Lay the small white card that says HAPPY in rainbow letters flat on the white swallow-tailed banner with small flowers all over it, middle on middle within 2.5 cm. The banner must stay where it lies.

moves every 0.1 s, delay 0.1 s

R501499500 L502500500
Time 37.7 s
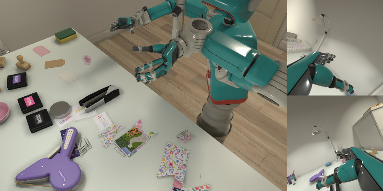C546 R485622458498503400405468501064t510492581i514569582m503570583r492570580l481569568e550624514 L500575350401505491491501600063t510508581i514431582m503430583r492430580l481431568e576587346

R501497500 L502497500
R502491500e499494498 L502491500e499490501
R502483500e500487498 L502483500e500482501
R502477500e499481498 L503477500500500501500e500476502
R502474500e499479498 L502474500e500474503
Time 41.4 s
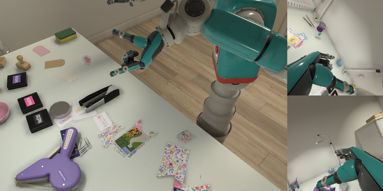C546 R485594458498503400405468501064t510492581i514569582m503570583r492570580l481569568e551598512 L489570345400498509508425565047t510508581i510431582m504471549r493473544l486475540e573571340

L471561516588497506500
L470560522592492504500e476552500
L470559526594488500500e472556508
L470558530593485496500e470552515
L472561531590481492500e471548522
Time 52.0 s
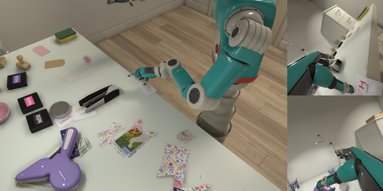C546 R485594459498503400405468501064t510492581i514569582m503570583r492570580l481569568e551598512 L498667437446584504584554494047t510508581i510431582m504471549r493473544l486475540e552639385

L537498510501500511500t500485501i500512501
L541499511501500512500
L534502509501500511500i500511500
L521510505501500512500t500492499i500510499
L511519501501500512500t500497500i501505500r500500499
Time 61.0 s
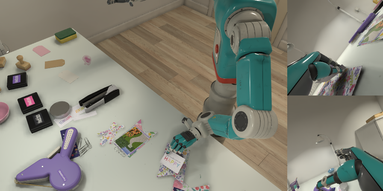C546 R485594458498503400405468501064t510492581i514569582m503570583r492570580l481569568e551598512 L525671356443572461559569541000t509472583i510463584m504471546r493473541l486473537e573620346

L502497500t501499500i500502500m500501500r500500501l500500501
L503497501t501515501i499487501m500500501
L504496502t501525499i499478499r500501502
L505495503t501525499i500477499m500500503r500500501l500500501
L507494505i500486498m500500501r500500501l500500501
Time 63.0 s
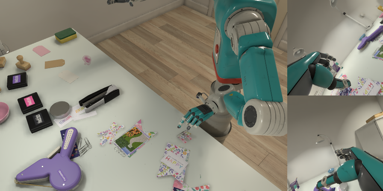C546 R485594458498503400405468501064t510492581i514569582m503570583r492570580l481569568e551598512 L534647362443572461560569541034t510499582i510440582m504471549r493474543l486474539e574608340

hold
hold
hold
hold
hold
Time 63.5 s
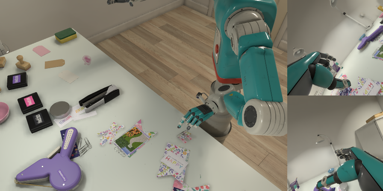C546 R485594458498503400405468501064t510492581i514569582m503570583r492570580l481569568e551598512 L534647362443572461560569541034t510499582i510440582m504471549r493474543l486474539e574608340

done
